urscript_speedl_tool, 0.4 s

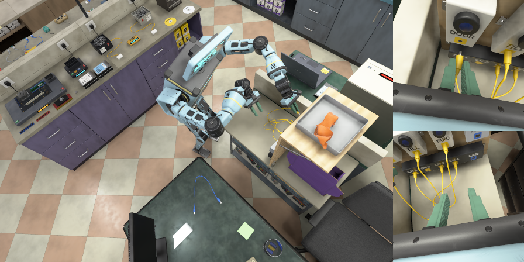R 197 1325 788, 45 75 -49, -74 1 -67, 34. L 447 1408 824, 46 74 -49, -74 1 -68, 11. Base. Camera 1677, -13 88 45, 99 14 0

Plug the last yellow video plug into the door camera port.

speedl(in_tool([0.000, 0.000, -0.001, 0.00, 0.00, 0.00]), a=5) # right
rq_move(177) # right
speedl(in_tool([0.007, -0.004, 0.010, 0.00, 0.00, 0.00]), a=5) # left
rq_move(254) # left
set_base([0.000, 0.000, 0.000])
